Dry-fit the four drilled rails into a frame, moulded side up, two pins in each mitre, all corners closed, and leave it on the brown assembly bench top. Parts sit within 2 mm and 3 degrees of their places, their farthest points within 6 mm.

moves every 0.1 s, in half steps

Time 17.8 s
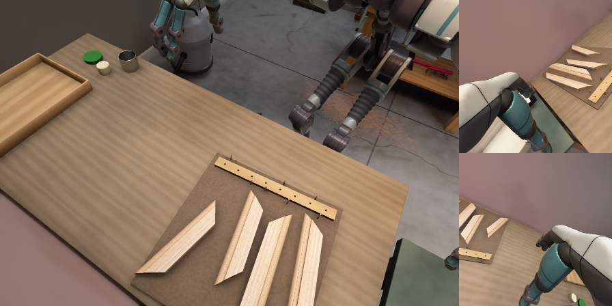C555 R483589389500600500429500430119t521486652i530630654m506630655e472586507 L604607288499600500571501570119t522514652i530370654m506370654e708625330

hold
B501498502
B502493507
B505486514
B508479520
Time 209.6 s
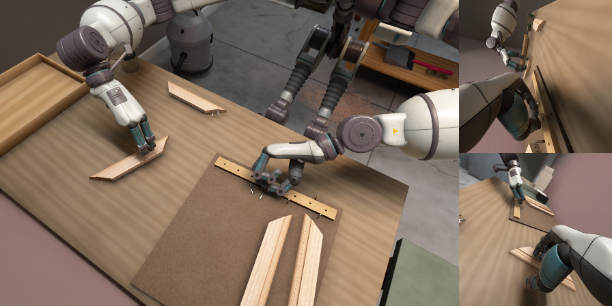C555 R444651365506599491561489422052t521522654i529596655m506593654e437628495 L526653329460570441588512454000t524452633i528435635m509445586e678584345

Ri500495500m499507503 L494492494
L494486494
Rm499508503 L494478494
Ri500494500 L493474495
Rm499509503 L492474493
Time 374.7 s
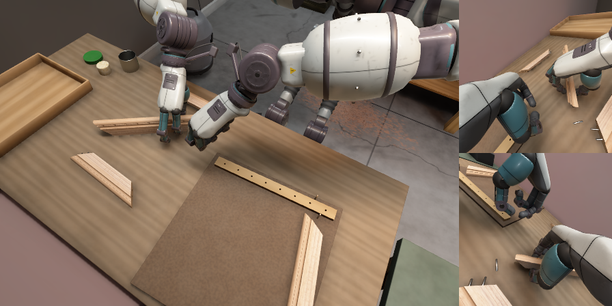C555 R467656383499600496477496403037t522539650i530577654m506615654e433591519 L491643362500598521582488556004t524459633i526424635m509446593e623557348

hold
Rt500490502m500501500
hold
hold
hold
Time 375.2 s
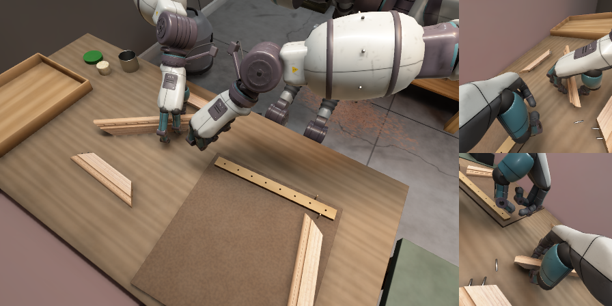C555 R467656383499600496477496403039t521537651i530577654m506616654e433591519 L492642362500598521582488556004t524459633i526424635m509446593e624557348

hold
Rt500486502i500512500 L500500500
Ri500516500
hold
Rt501490502i500499500m500499500 L497502499
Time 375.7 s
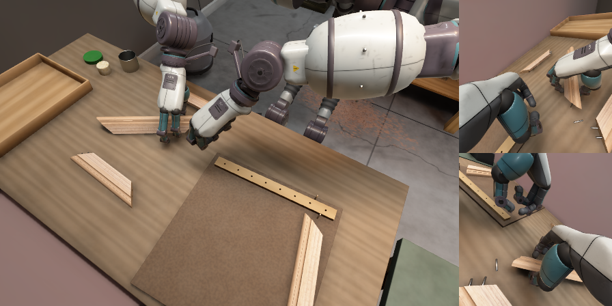C555 R467656383499600496477496403047t521534651i530588654m506616654e433590518 L492642362500598521582488556004t524459633i526424635m509446593e624557348

Rt501499501i500497500m500496500
Rt502509499i500490498m500493500
R497526504t502513498i500489498m500492500
R496522502t502504500i500496499m500492500
R496516497t501491502i500509501m500489500
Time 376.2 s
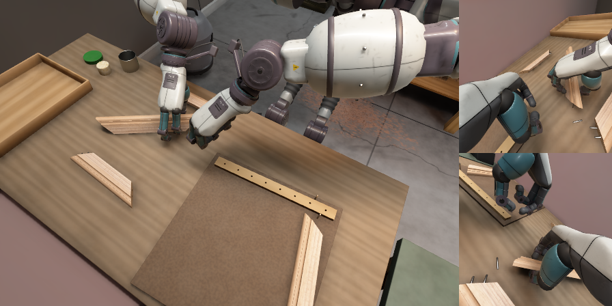C555 R467656384499600497478497403037t521538650i530582653m506609654e433591519 L492641363500598521582488556004t524459633i526424635m509446593e624557348

R496512497t500478503i500519502m500492500
R497508499t500482503i500511501m500489500
R499506503t500477503i500508501m500496500
R498504505t500481502i500501500m500496500
R498506505t500480501i500504500m500503500
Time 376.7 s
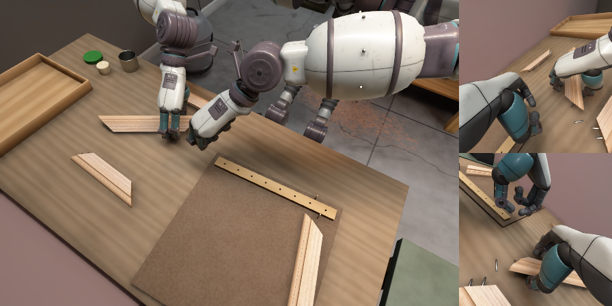C555 R467655383499600497477497403058t522519653i530598655m506597654e433590518 L492642362500598521582487556004t524459633i526424635m509446593e624557348

R498506505t500488500i500499500m500501500
Rt500489499i500503500m500504500
R497506504i500503500m500504500
R497504504t500491499i500507500m500507500
R498504505t500494500i500505500m500504500
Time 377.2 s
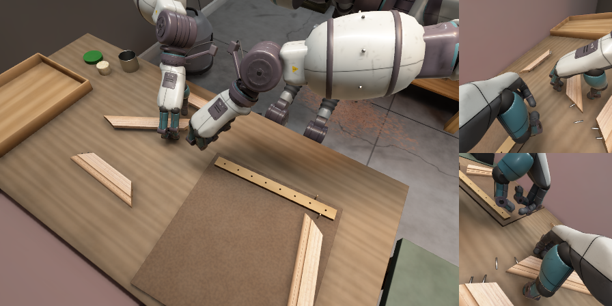C555 R467655384499600497477497403078t522505653i530602655m506603654e433591519 L492642362501598521582487556004t524459633i526424635m509446593e624557348

Rt500494500i500506500m500506500
Rt500493500i500507500m500508500 L500502500
Rt500491499i500509500m500510500
hold
R500502500
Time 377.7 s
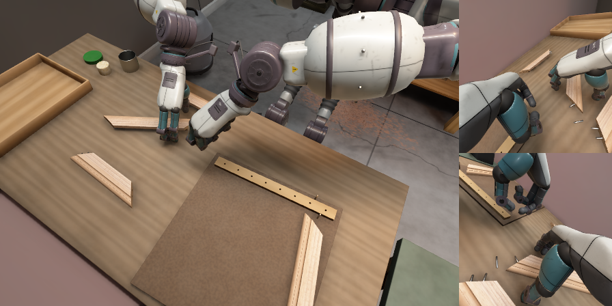C555 R467656384499600497477497403100t522494652i530614655m505614654e433591520 L492642362501598521582487556004t524459633i526424635m509446593e624557348

Rt499500500
Rt500502501
Rt500504501
Rt500505501
Rt500506501
Rt500506501
Rt500506501
Rt500506501
Rt500506500
Rt500506500
hold
Ri500498500m500498500
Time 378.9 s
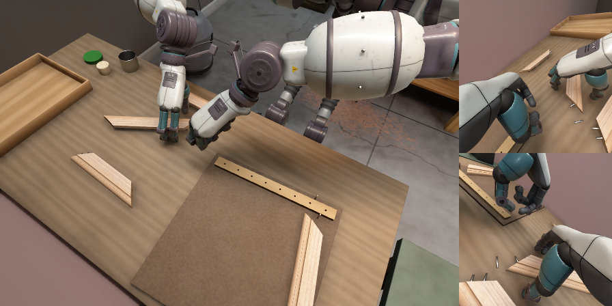C555 R467655384499600497477497403093t521501653i530615655m505615654e433591520 L492642362501598521582487556004t524459633i526424635m509446593e624557348

R497502499498498501500t500505500i500495500m500494500
R496502500498494501500t500508500i500492500m500491500
R496502500497492499500t500511500i500490500m500489500
R495502503497490499500t500512500i500490500m500495500
R494502501500488500500t500506500i500495500m500495500
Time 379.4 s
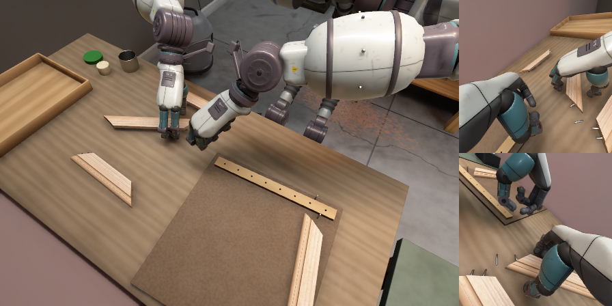C555 R466655385499600496483496402073t522510653i530603655m506604654e433591521 L492642362501598521582487556004t524459633i526424635m509446593e624557348

R494502501500488500500t499505500i500497500m500496500
R494500501497490499500t499502500i500498500m500499500
R495500503497490499500t500512499i500492499m500497499
R495500503498490501500t501521498i500486498m500493499
R495500503500490500500t501522498i500487499m500491499
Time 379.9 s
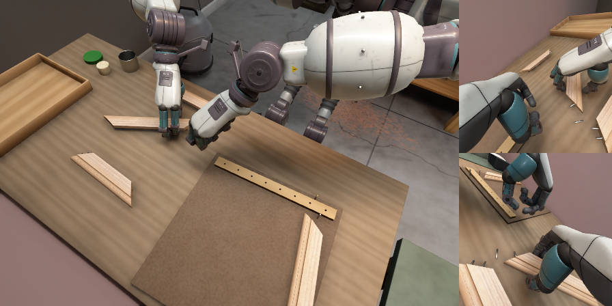C555 R465655385500600496492496400052t522523652i530593654m506599654e433592523 L492642362501598521582487556004t524459633i526424635m509446593e624557348

R496498500500492500500t499492501i500507501m500501501
R496498500500492500500t498485501i500511501e500496504
Rt498483501i500511501e500492500
R500500500t500494500i500503500
Rt501500500
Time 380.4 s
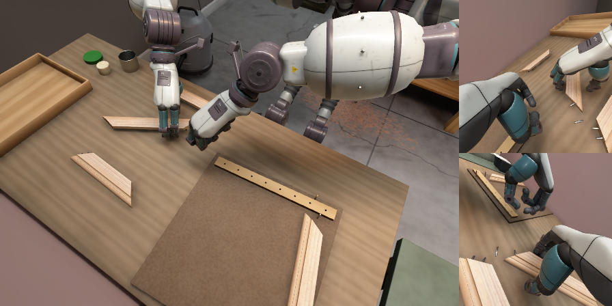C555 R464655385500600496498496400066t521514653i530601655m506600655e433591524 L492642362501598521582487556004t524459633i526424635m509446593e624557348

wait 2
R500502500t500502500i500498500
R498504501
Ri500499500
hold
R500502500500498500500
hold
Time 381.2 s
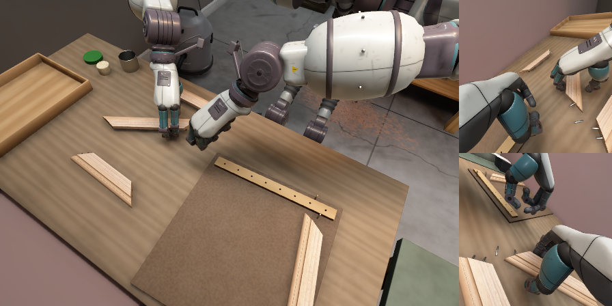C555 R464655385500600496498496400063t522516653i530599655m506600655e433591524 L492642362501598521582487556004t524459633i526424635m509446593e624557348

Rt499501500
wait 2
R498502496500502500500t499503500i500496500m500496500
R499502494500504500500t499505500i500495500m500495500
R500502496500504500500t500505500i500495500m500495500
Rt500505500i500495500m500495500
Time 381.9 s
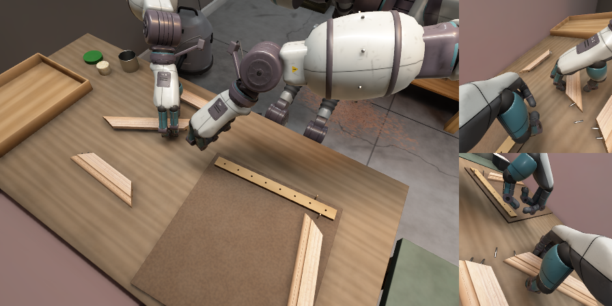C555 R464655385500600497496497400055t521519653i530594655m506595655e433591523 L492642362501598521582487556004t524459633i526424635m509446593e624557348

Ri500495500m500495500
Rt500504500i500494500m500495500
R499502498t500504500i500494500m500495500
Rt500505500i500494500m500494500
Rt500505500i500494500m500495500
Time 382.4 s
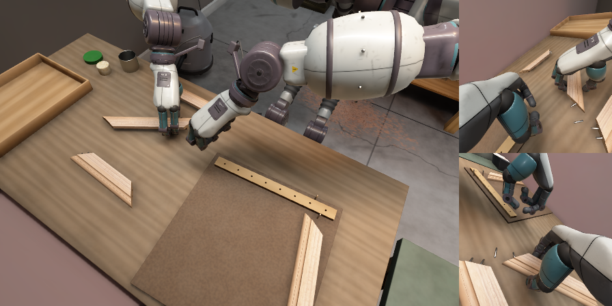C555 R464655385500600497496497400044t521522653i530586655m506587655e433591523 L492642362501598521582487556004t524459633i526424635m509446593e624557348

Rt500501500i500499500m500499500
Rt501506499i500497499m500499499
Rt501512498i500494498m500498498
Rt501515498i500492498m500496499
Rt501514498m500496499
Rt501514498i500491498m500495499
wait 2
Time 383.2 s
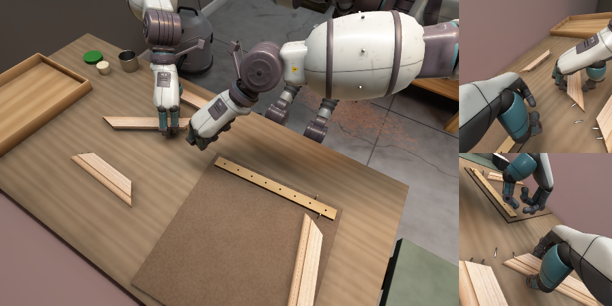C555 R464655385500600497496497400041t521524653i530585654m506586654e433591523 L492642362501598521582487556004t524459633i526424635m509446593e624557348

R497502495
R495504487498504501500
R492504477498506501500
R490504469500508500500
R488504466500508500500
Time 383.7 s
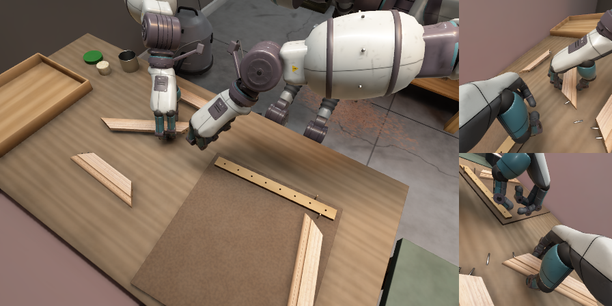C555 R462655380500600497492497400041t521523653i530584654m506586654e433590519 L492642362501598521582488556004t524459633i526424635m509446593e624557348

R491504466498510501500
R493504474498508501500
R496504484498506501500
R495504491
hold
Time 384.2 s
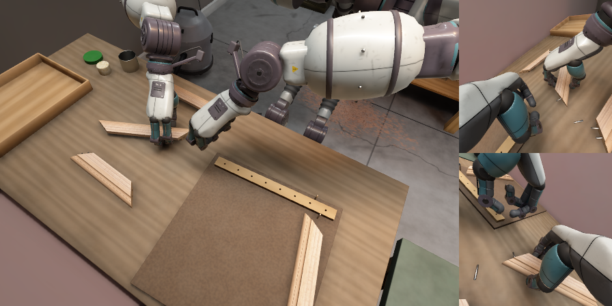C555 R461655375500600497486497401041t521523653i530584654m506586654e433590513 L492642362501598521582487556004t524459633i526424635m509446593e624557348

R499504498
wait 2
R499502498t500507499i500496499m500498499
R499496498t499500500i500499500m500499500
R499482498t500499500i500501500m500501500e499488503
R499468503e502484508
R501462515499498498500t500499500i500502500m500502500e502486517
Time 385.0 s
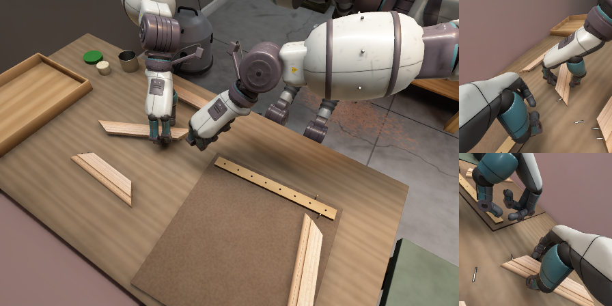C555 R461652375499600496486496401043t521522653i530585655m505587654e433588514 L492642362501598521582487556004t524459633i526424635m509446593e624557348

R503468530t500497500i500507500m500506500
R500480541498496501500i500508500m500507500
R500494546t500499500
R499504532500498500500t500501500
R501508513
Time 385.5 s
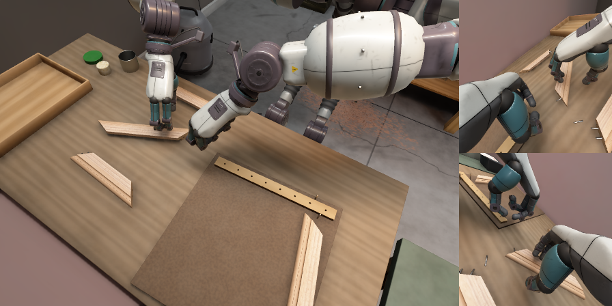C555 R461647384499600495489495401053t521520653i530593655m505594654e433589524 L492642362501598521582487556004t524459633i526424635m509446593e624557348

R501508502
Ri499501500
hold
hold
hold
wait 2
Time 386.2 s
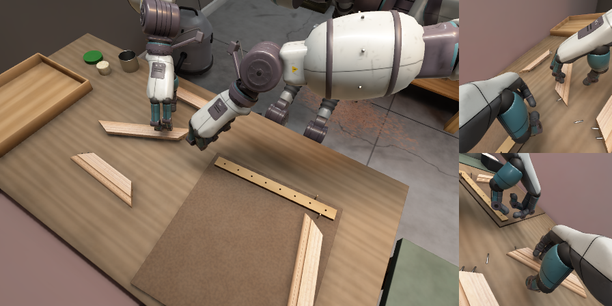C555 R461648384500600496489496401053t521521653i529594655m505594654e433589524 L492642362501598521582487556004t524459633i526424635m509446593e624557348

R498504505502498499500
R499506510502496499500
R500508509
R500510504
R500512500
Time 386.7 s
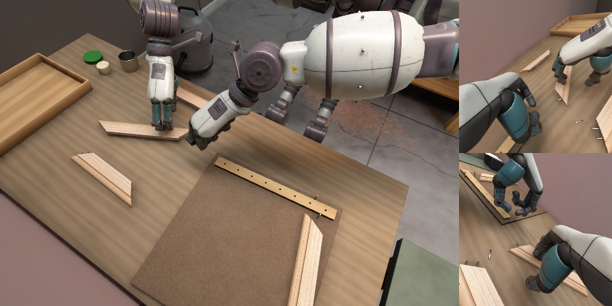C555 R461650386500600496491496401053t521521653i529594655m505594654e433590525 L492642362501598521582487556004t524459633i526424635m509446593e624557348

R500514500
R500520500
R500530500
R500544500i501501501
R499556503m501502501e499506489
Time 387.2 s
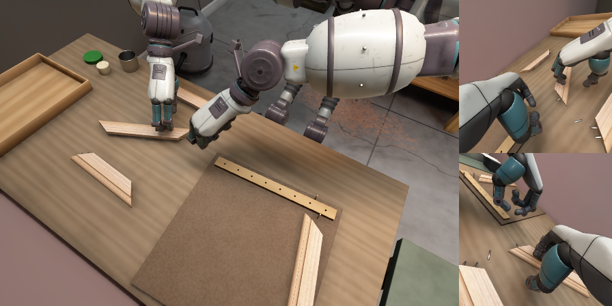C555 R461651385500600493490493401051t521521653i529592654m505592654e433591526 L492642362500598521582488556004t524459633i526424635m509446593e624557348

R499558503
Ri501503502
Rm501503502
Ri501504502m500504502
hold
Ri501505502
Ri501506502m500503502
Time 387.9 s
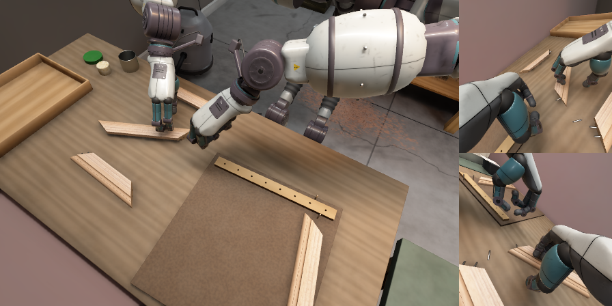C555 R461651385500599489490489401051t521521653i529592654m506594654e434592528 L492641363500598521582488556004t524459633i526424635m509446593e624557348

hold
Ri502507502
hold
Ri502507502
R500560500i502508502m499502502
R500562500
R500564500
Ri502509502
hold
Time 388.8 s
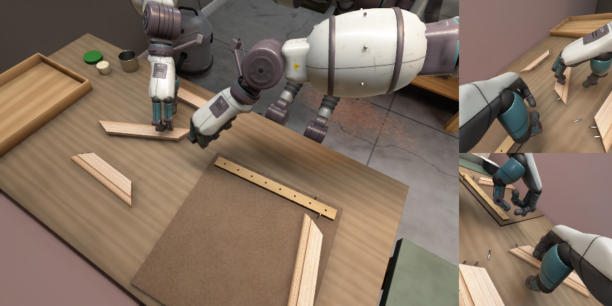C555 R461651386499599488490488401052t521521653i529592655m506595654e434592528 L492641363500598521582488556004t524459633i526424635m509446593e624557348

Ri502510502
hold
Ri503510501
Ri503511501m499501502
hold
L493508495
R498562501 L486518503500496500500
R496562502 L477532513499492498500
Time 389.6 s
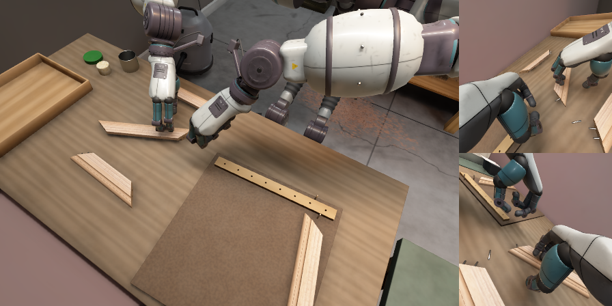C555 R461651386499599488491488401054t521521653i531595654m506595654e434592528 L491643364500598520581488558004t524459633i526424635m509446593e623557348

R495562503 L468548525498486496500e452494513
R495562503 L462556530498484496500e436496517
Ri501507502 L464560526499486498500e441504514
R495562503m499500503 L471558518499492498500
L484550509499496498500
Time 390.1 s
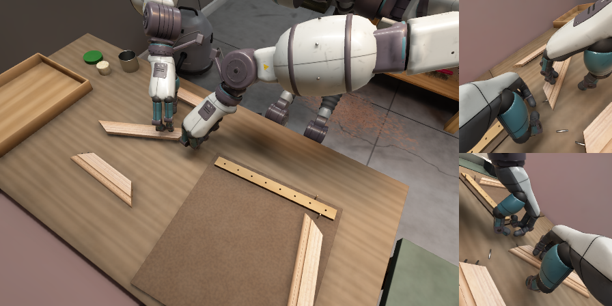C555 R461651386499599488491488401055t521521653i531597655m506596654e434592529 L484656371500598519574487566004t524459633i526424635m509446593e610558351

Ri500505501m499499503 L489536501
Rm499498502 L492522498
Ri500504501 L493512495
Rm500498502
hold
Ri500503501
Rm500498502
Rm500497502
Ri500502500
hold
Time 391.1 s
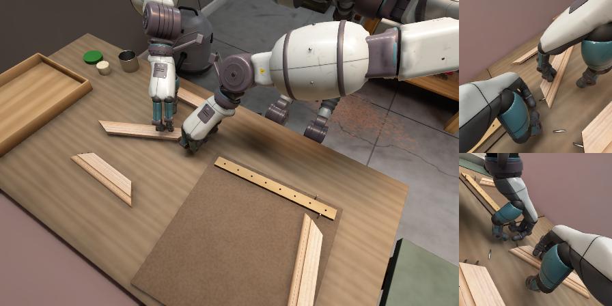C555 R461651386499599488491488401054t521521653i530596655m505595655e434592529 L484658372499598519574488567004t524459633i526424635m509446593e608560351

hold
hold
Ri499502501
Ri499501501 L492510493
hold
hold
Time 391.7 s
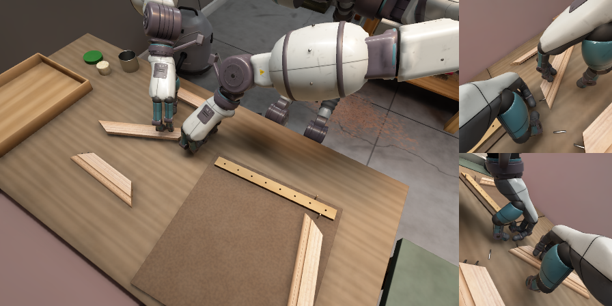C555 R461651386499599488492488401053t521521653i530595655m505595654e434592529 L484659372499598519574488566004t524459633i526424635m509446593e607560351

hold
Ri499501500m501497502 L490510499
Ri499500500 L488512500
L488514500
Rm501497503 L488512500
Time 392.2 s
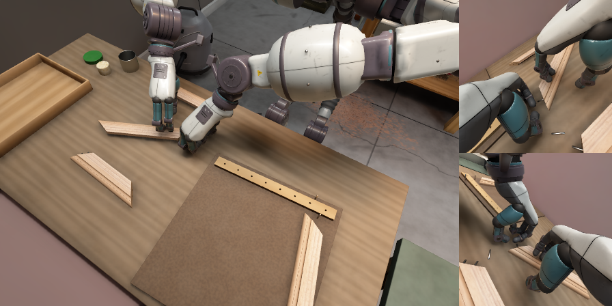C555 R461651386499599488492488401053t521521653i530595654m506594654e434592528 L483660372499598519574488567004t524459633i526424635m509446593e606561351

L489508501
Ri499500501 L489506501
L489506501
Ri498499501m501498503 L489508501
L489508501
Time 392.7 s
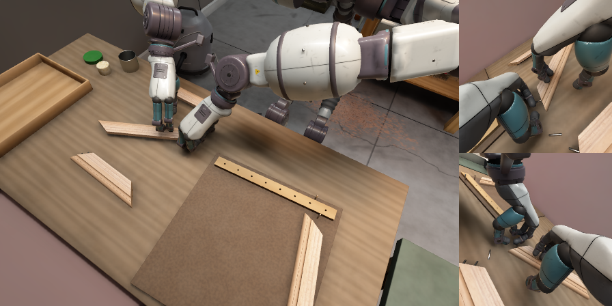C555 R461651386499599488491488401053t521521653i530595655m505594654e434592528 L482660373499598519573488567003t524459633i526425635m509446593e605561351

L488508502e491496505
Le494492506
hold
L490508503
hold
Rm502499502
Rm502500502
Li500500501
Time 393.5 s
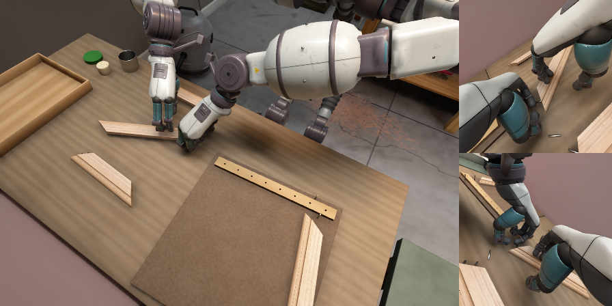C555 R461651386499599488491488401053t521521653i530595655m506594654e434592528 L481659373499598519573488567003t524459633i527425635m509446593e604560352

hold
Ri498499500
hold
L492512502
L495510498
L499508494
L498502492494502497500i500500501
L493498492488502495500
Ri499497501 L483496493489502497500
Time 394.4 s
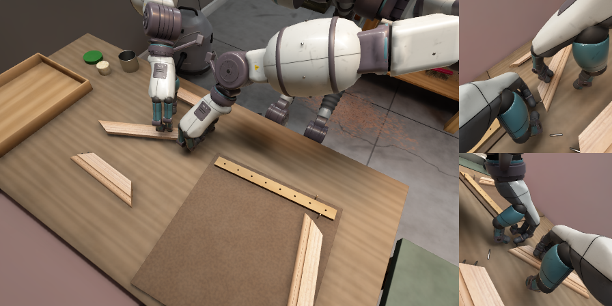C555 R461651386499599488491488401053t521521653i529596654m507595654e434592529 L482658373500599515574490567003t524459633i527424636m509446593e604558353

L476502490i500500499
Ri500496500m501499503 L474510489
L475514491
Rm500499503 L481516494
Ri500496500 L487516498
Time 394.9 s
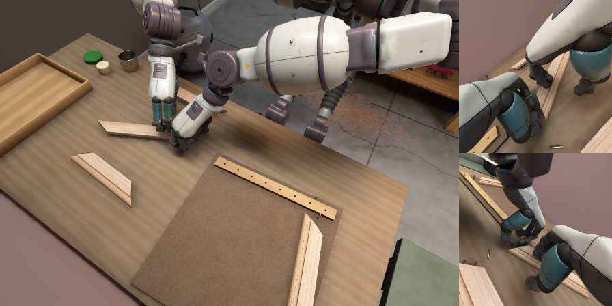C555 R461651385499599488491488401053t521521653i529595654m507594654e434592528 L477659372501599512574491567003t524459633i527425635m509446593e600559354

hold
Rm500501503
Ri501496500
Rm499501503
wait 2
Lt500497500i501503500
Ri501495500 Lt500495500i501505500
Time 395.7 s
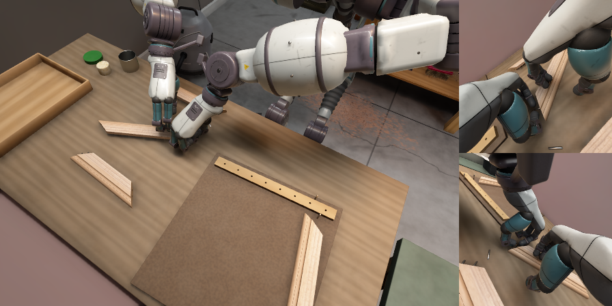C555 R461651385498599488491488401053t521521653i529595654m507594654e434592528 L477660372501599512574491567001t524457633i527426635m509446593e599560354

Ri502495500m499502503
Lt500496500i500505500
Rm498502503 Lt500497500i500505500
Lt499497500i500505500
Lt500496500
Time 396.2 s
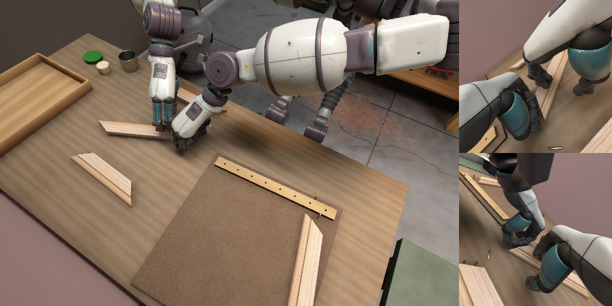C555 R461651386499599488491488401053t521521653i530595654m506594654e434592528 L477660372501599512574491567000t524452634i527432636m509446593e599560354

Ri502495501 Lt500500499i500501499
Lt501499498i501502498m500500498
Lm500501496
Rm498503503 Lt500498499i500503499
Lm500500496
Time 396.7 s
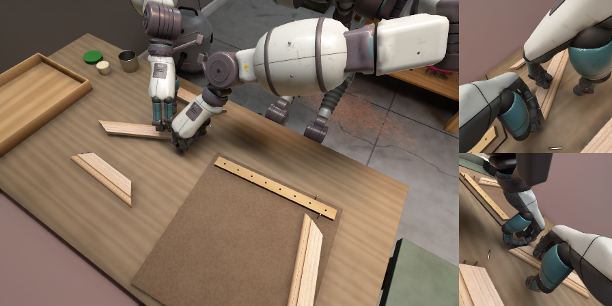C555 R461651386499599488491488401053t521521653i530594655m506594655e434592529 L477660372501599512574491567000t524451632i528433635m509447589e599560354

Lm500500496
Lt501496498i501505497m500500496
Ri502494500 Lt501495498i501506497m500499497
Lm500499499
Rm497503503 L495506496t501494497i502507496
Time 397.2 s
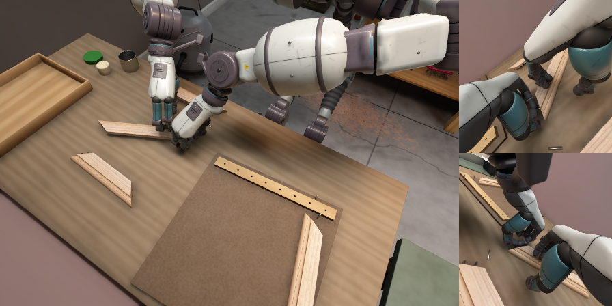C555 R461651386499599488491488401053t521521653i530594655m506594655e434592529 L477660372501599512574491567000t524451633i528433636m509445585e599560354

Li502508496
Ri502494499 L495504496t501493496
L495502496t501492496i501509495
L495502498
Rm499504503 L495502498
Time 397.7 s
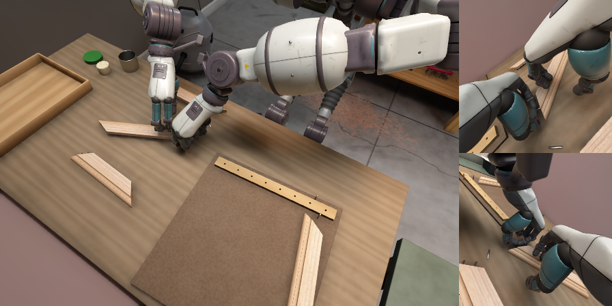C555 R461651385499599488491488401052t521521653i531594654m504594654e434592528 L477659372501599512574491567000t524451633i528434636m509445585e599560354

Rm500504503 L496502497t501490495i502510494m500500499
hold
Li502512493
R498562505i500495500m500504503 L494504497t501489494m500500499
hold
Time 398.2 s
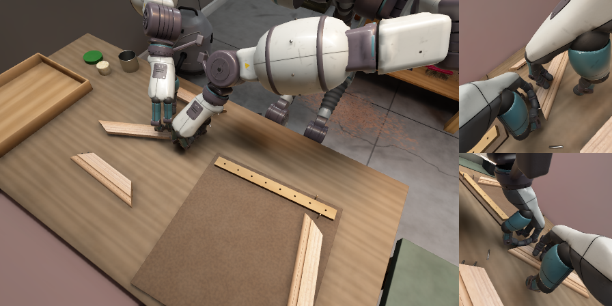C555 R461651385499599488490488401052t521521653i531594654m505594654e434592528 L477659372501599512574491567000t525450633i532434636m509445584e600559354

Rm501504504 Lt501488493i498513491m500500499
Rm501505504
Ri499495501 Lt502487493i498514491m500500499
hold
Lt504486492i500515490m500500499
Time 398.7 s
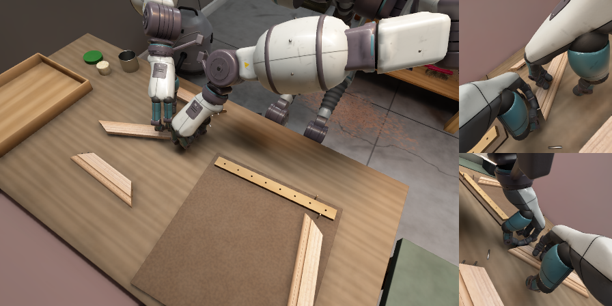C555 R461651386499599488490488401053t521521653i531595655m505595655e434592529 L477658372501599512574491567000t523450633i530434636m509445582e599559354

L495506496
Rm502504503 L494508497t505485491m500499499e496492505
Ri498494500 Li502516489m500499499e496498502
L492508498t506484490i503516489m500500498e500512496
L492508498e501524490
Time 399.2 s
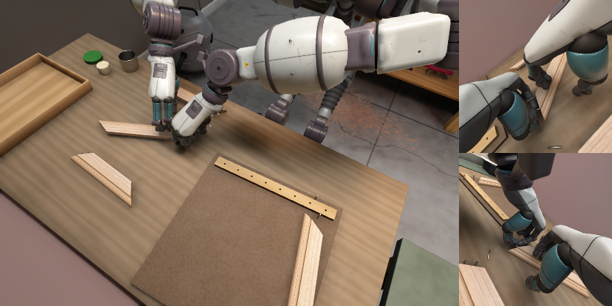C555 R461651386499599488491488401053t521521653i530594655m506595655e434592528 L477658373501599512574491567000t522450633i528434636m509445581e599560354

Lt506483489i503517488m500500499e503524489
L492508498
Rm500503503
Ri500495500 Lt507482489i504518488m500500499
Rm500502503
Ri500495499
hold
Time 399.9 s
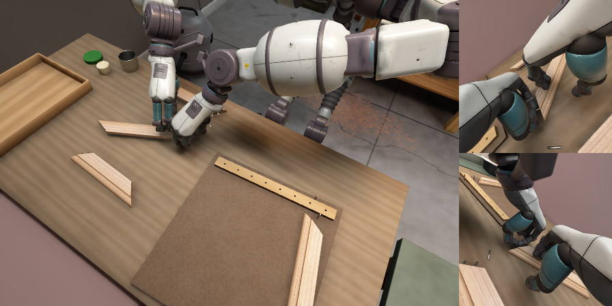C555 R461651385499599488491488401053t521521653i529594655m506595655e434592528 L477658373501599512574491567000t522450633i528434636m509445579e600562353

hold
Ri501496500m500502503
L491508500
Rm499502503 L489508501
L488508502
L489508504
Rm499501503
L489508504
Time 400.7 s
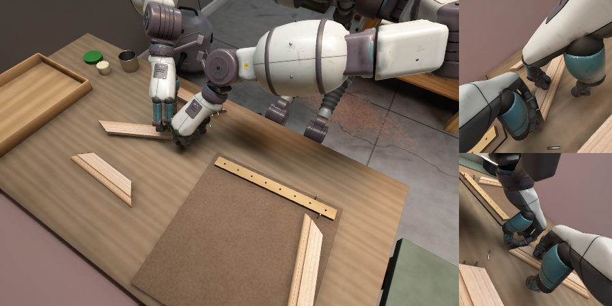C555 R461651385498599488491488401053t521521653i529593654m506595654e434592528 L477658373500599512574491567000t522450633i528434636m509445579e600563353

Ri501497501
hold
Ri502497501m498501503
hold
Ri502498500
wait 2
Lt508481488i504517488
L489506504
hold
Ri501499501 L489506504
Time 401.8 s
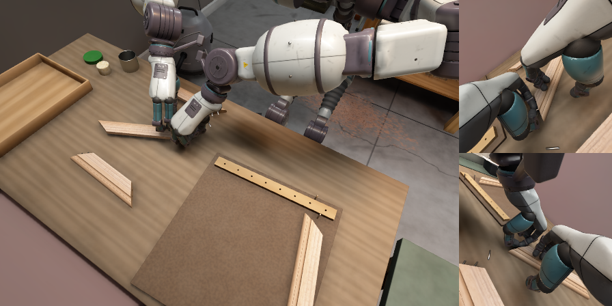C555 R461651385499599488491488401052t521521653i530593654m506595654e434592528 L476658373501599512574491567000t522450633i528434636m509445579e599563353

L489508504
hold
L489506504
Ri501500501
Rm499500503
hold
Rm499500502
hold
Ri501501500m500500502
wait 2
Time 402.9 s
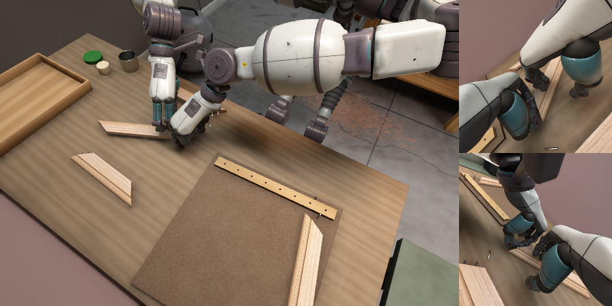C555 R461651385499599488491488401053t521521653i531594654m506595654e434592528 L476658374501599512574491567000t522450633i528434636m509445579e599563353

Ri500501501 L493506499
L494506497t507485492i503513492
L495506496t502495497i501505497
Lt500501500i500499500
hold
Rm500499503 Lt500502500i500499500
Ri499501501m500498503 L494508497499500498500i500499500
Lt500503500i500497500
Lt501506500i499492499m500501504
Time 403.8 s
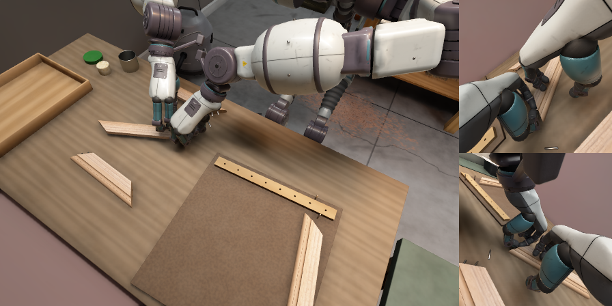C555 R461651386499599488491488401053t521521653i530594655m506595654e434592528 L476658374501599512574491567000t522453633i528432636m509445579e599563353

Lt502506500i499490499m500501508
Li499492499m500502509
Ri499501501 Li499498500m500500508
Rm500497502 Li500501500m500499506
Li500502500m500499504
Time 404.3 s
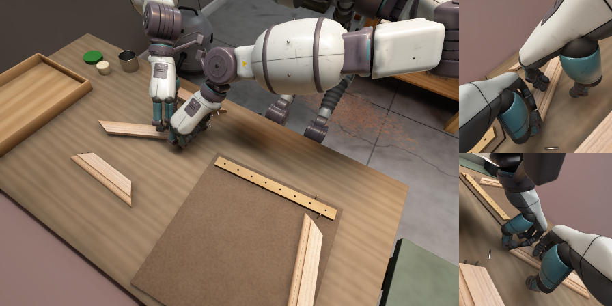C555 R461651386499599488491488401053t521521653i530594655m505595655e434592528 L476658374501599512574492567004t524459633i526423635m509446590e599563353

hold
Rm501497502
hold
L494506494
L499506489
Rm501496502 L504508482
L509508479
